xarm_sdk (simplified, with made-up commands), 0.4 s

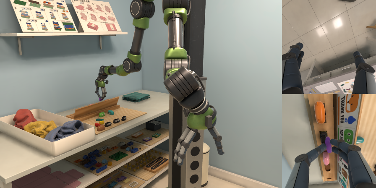R 280 -692 122, -2 3 -100, -56 83 4, 10, tips 0 -15 145, 12 11 147, -12 13 146. L 254 739 271, 0 0 -100, -100 0 0, 126, tips 0 75 145, 12 -74 147, -12 -74 147. Base. Camera 662 1355 632, -33 -92 -23, -94 34 -1
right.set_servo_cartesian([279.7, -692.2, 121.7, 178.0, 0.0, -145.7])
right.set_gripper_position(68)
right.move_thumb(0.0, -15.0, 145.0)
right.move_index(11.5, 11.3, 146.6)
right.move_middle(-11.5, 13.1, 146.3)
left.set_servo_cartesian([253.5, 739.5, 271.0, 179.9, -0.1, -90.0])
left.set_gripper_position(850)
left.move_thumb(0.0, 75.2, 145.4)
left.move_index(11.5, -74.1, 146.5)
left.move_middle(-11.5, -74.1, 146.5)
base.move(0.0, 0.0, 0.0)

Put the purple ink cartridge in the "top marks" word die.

right.set_servo_cartesian([294.6, -704.6, 109.0, 178.6, 0.0, -146.7])
right.set_gripper_position(0)
right.move_thumb(0.0, -10.3, 143.4)
right.move_index(11.5, 7.2, 145.1)
right.move_middle(-11.5, 9.0, 145.1)
left.set_servo_cartesian([253.3, 739.4, 270.9, 179.9, -0.1, -90.0])
base.move(0.0, 0.1, 0.0)
